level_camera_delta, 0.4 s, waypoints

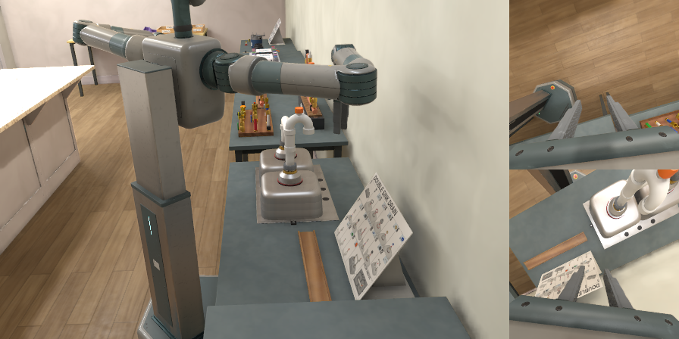R 284 554 1533, -1 100 0, 56 0 83, 45. L -467 576 2213, 0 100 0, 16 0 99, 60. Base. Camera 984, -2 42 91, 100 4 0

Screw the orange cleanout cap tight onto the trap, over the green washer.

R541563430499500499500 L500500500 B500500500
